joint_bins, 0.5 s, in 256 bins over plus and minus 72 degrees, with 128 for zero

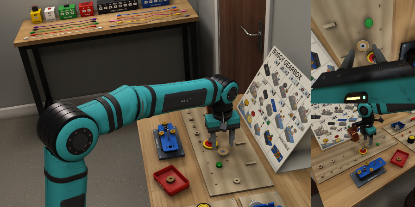R joints 29 9 98 0 73 -58, 653 -331 52, 0 0 -100, -49 87 0, 52. Camera -428 -597 928, 77 36 -53, 37 -93 -10

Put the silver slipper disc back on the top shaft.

128 128 130 128 126 128 121
